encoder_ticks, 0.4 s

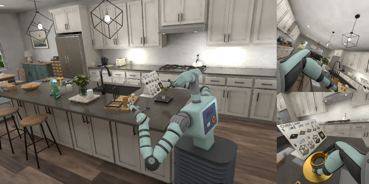R joints 49 83 -25 93 62 -70 138, 640 -492 162, 75 26 -61, 32 -95 0, 29, tips 13 11 104, 13 67 105, 5 38 52. L joints 7 59 22 143 46 -36 114, 441 246 261, 53 -84 -6, -78 -47 -42, 81, tips 13 10 103, 18 -89 104, 3 -89 105. Torso joints 211. Base. Camera -454 1179 786, 64 -70 -31, -75 -66 -6
2601,2992,1758,3102,2754,1256,3613,29,13,11,104,13,67,105,5,38,52,2123,2719,2297,3678,2570,1641,3350,81,13,10,103,18,-89,104,3,-89,105,211,0,0,2048

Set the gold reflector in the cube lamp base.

2614,2892,1727,2955,2698,1425,3435,14,14,39,97,16,39,98,5,38,52,2122,2719,2298,3679,2570,1641,3350,81,13,10,103,18,-89,104,3,-89,105,211,0,0,2048
